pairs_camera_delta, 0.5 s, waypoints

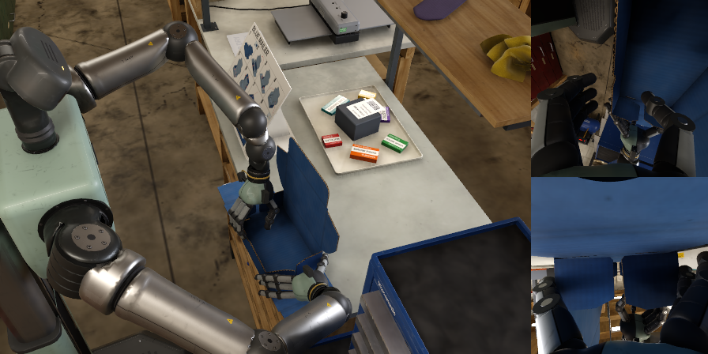R 72 250 1422, -38 -23 89, -90 33 -30, 126, tips 0 -98 131, 23 102 129, 0 90 139, -23 99 132. L -31 136 1424, -8 90 43, 89 -14 44, 66, tips 0 42 145, 23 -41 147, 0 -41 146, -23 -41 146. Base. Camera 1225, -1 -70 -72

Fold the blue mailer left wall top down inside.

R: position x=-2 y=+2 z=+4 rotation rx=+0.4 ry=-0.5 rz=+0.6 thumb thumb_x=+0 thumb_y=+5 thumb_z=+4 index index_x=+0 index_y=+0 index_z=+0 middle middle_x=+0 middle_y=-5 middle_z=+3 ring ring_x=+0 ring_y=-4 ring_z=+3 | L: position x=-26 y=-76 z=+30 rotation rx=-0.7 ry=-27.3 rz=-17.3 grip=-1 thumb thumb_x=+0 thumb_y=+0 thumb_z=+0 index index_x=+0 index_y=+0 index_z=+0 middle middle_x=+0 middle_y=+0 middle_z=+0 ring ring_x=+0 ring_y=-1 ring_z=+0 | base forward=+0 left=+0 turn_left=+0.0
